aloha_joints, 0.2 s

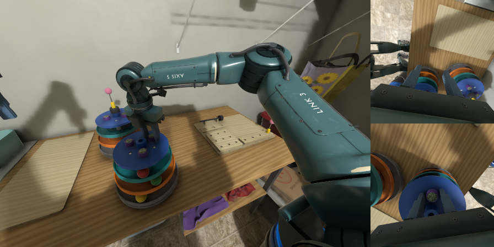R joints 116 16 -106 88 -72 87 112, 481 -50 188, 10 -9 -99, -70 -71 0, 38. L joints 133 43 -109 84 -60 105 130, 461 252 331, 0 -1 -100, 100 0 0, 54. Torso joints 274. Base. Camera 112 -33 463, 78 -31 -54, -37 -93 0
[2.327, 0.742, -1.894, 1.458, -1.046, 1.833, 2.265, 0.49, 2.024, 0.285, -1.841, 1.527, -1.256, 1.513, 1.952, 0.34, 0.274, 0.000, 0.000, 0.000]

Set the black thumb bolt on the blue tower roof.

[2.328, 0.742, -1.894, 1.459, -1.046, 1.832, 2.266, 0.49, 2.047, 0.297, -1.825, 1.520, -1.241, 1.529, 1.956, 0.34, 0.274, 0.000, 0.000, 0.000]
